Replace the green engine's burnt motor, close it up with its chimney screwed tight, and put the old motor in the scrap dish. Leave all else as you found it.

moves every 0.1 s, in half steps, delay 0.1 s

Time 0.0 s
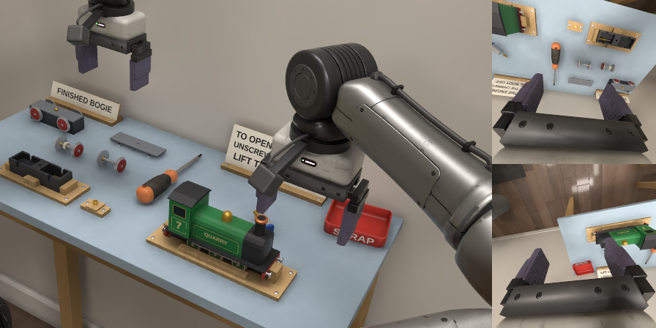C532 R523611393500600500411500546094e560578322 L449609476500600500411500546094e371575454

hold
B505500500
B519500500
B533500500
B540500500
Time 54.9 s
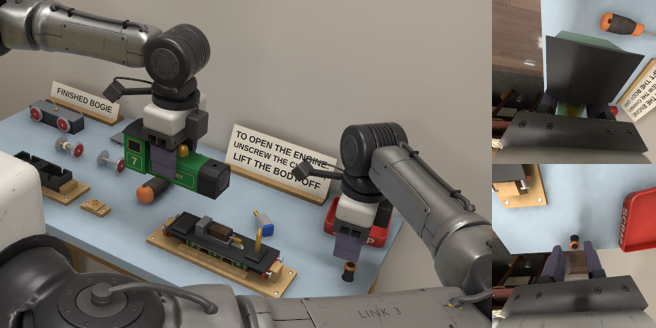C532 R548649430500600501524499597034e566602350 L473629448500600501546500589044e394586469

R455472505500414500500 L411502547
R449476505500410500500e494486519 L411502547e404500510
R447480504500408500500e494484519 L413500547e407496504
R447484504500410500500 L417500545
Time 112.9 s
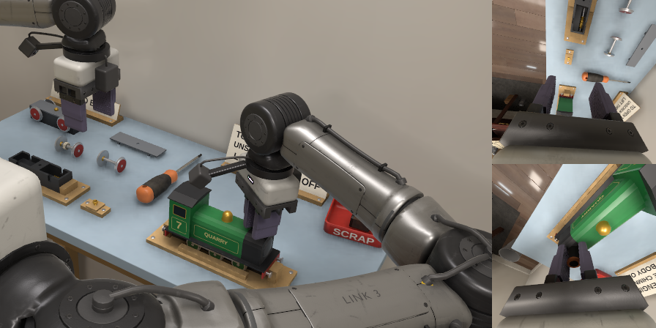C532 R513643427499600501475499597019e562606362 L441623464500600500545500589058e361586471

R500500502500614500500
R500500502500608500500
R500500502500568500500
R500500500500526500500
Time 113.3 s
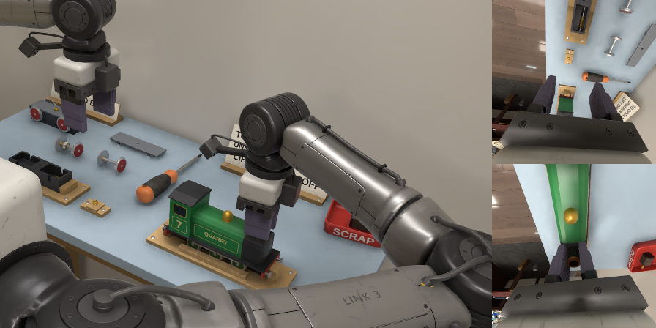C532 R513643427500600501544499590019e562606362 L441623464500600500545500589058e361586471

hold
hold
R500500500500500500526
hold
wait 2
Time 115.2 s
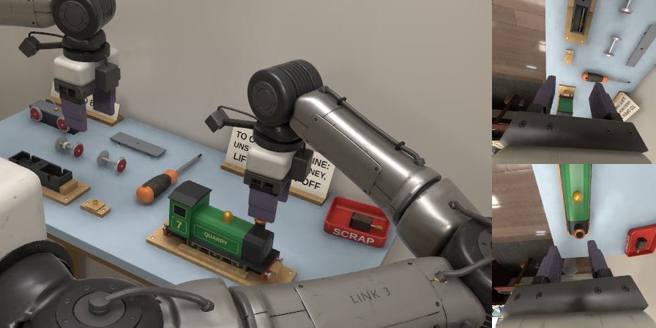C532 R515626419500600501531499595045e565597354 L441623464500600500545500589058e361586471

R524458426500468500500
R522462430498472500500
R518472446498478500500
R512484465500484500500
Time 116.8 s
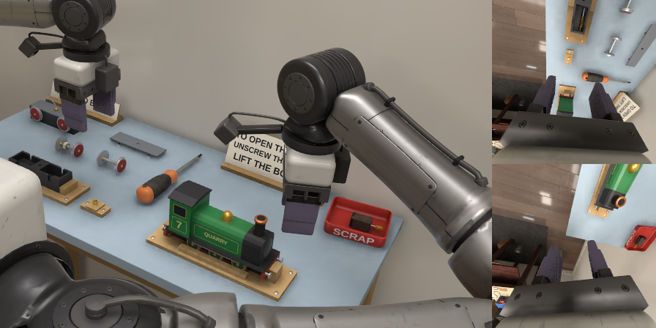C532 R521616400500600501504499600045e569594338 L441623464500600500545500589058e361586471

done
